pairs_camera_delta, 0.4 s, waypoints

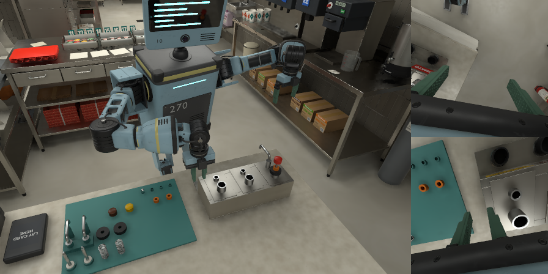R -26 153 1039, -1 80 60, 94 -19 28, 29. L 373 -188 1273, -2 80 60, 84 -31 44, 110. Base. Camera 906, 2 -80 -60

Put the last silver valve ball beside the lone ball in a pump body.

R: position x=-141 y=+12 z=+43 rotation rx=+0.2 ry=-0.1 rz=+0.1 | L: position x=+0 y=+0 z=+0 | base forward=+0 left=+0 turn_left=+0.0
